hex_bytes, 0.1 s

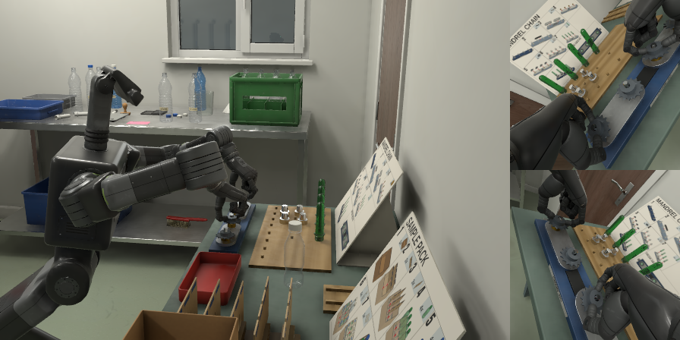R -64 578 1477, 3 100 2, 87 -3 49, 13, tips 18 27 107, 18 65 108, 6 45 63, -10 42 56, -22 42 51. L -35 576 1681, 0 100 0, -87 0 50, 14, tips 16 -26 107, 18 -65 108, 7 -45 63, -10 -42 56, -22 -41 51. Base. Camera 1475, 0 27 96, 100 -1 0

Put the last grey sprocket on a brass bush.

7FF80781C800800800FFF8008008008008008008008008008008008008008008008037F7817800800800FFF800800800800800800800800800800800800800800800800800800
